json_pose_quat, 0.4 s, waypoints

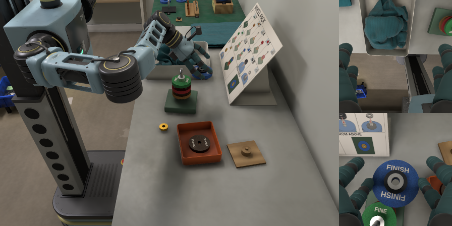R 552 -53 204, 71 -1 -70, -1 -100 0, 83, tips 18 -50 131, 19 49 131, -19 42 134, -19 -41 134. L 479 232 397, 0 0 -100, 0 -100 0, 112, tips 19 66 131, 19 -66 131, -19 -66 131, -19 66 131. Base. Camera 456 -877 716, -3 75 -66, 100 1 -3
{"right": {"position": [0.552, -0.053, 0.204], "rotation": [0.002, 0.923, -0.003, 0.385], "gripper": 0.083, "thumb": [0.018, -0.050, 0.131], "index": [0.019, 0.049, 0.131], "middle": [-0.019, 0.042, 0.134], "ring": [-0.019, -0.041, 0.134]}, "left": {"position": [0.479, 0.232, 0.397], "rotation": [0.000, -1.000, 0.000, 0.001], "gripper": 0.112, "thumb": [0.019, 0.066, 0.131], "index": [0.019, -0.066, 0.131], "middle": [-0.019, -0.066, 0.131], "ring": [-0.019, 0.066, 0.131]}, "base": [0.000, 0.000, 0.000]}

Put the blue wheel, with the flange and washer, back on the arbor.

{"right": {"position": [0.494, -0.023, 0.224], "rotation": [0.003, 0.924, -0.004, 0.383], "thumb": [0.018, -0.049, 0.131], "index": [0.019, 0.050, 0.131], "middle": [-0.019, 0.031, 0.134], "ring": [-0.019, -0.030, 0.133]}}
